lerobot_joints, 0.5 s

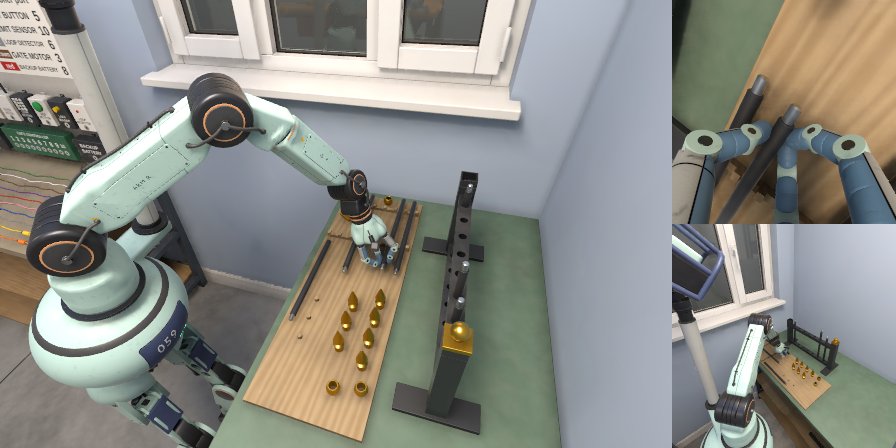R joints -41 50 87 -42 28 -103, 510 370 33, 37 -1 -93, -93 1 -37, 8, tips 0 -21 146, 8 5 143, -3 5 145. Torso joints 304. Base. Camera 646 -309 787, -27 69 -67, 95 32 -5
{"j1.pos": -40.6, "j2.pos": 50.5, "j3.pos": 87.2, "j4.pos": -42.3, "j5.pos": 27.5, "j6.pos": -103.4, "grip.pos": 6, "thumb_x.pos": 0.0, "thumb_y.pos": -20.5, "thumb_z.pos": 146.3, "index_x.pos": 7.7, "index_y.pos": 5.3, "index_z.pos": 142.8, "middle_x.pos": -3.0, "middle_y.pos": 5.2, "middle_z.pos": 144.7, "t1.pos": 303.6, "forward.pos": 0.0, "left.pos": 0.0, "turn_left.pos": 0.0}

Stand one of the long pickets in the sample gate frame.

{"j1.pos": -50.3, "j2.pos": 49.5, "j3.pos": 87.6, "j4.pos": -70.3, "j5.pos": 47.5, "j6.pos": -82.6, "grip.pos": 4, "thumb_x.pos": 0.0, "thumb_y.pos": 0.4, "thumb_z.pos": 135.8, "index_x.pos": -10.0, "index_y.pos": -5.6, "index_z.pos": 129.9, "middle_x.pos": 17.5, "middle_y.pos": -10.5, "middle_z.pos": 127.1, "t1.pos": 303.7, "forward.pos": 0.1, "left.pos": -0.1, "turn_left.pos": 0.0}
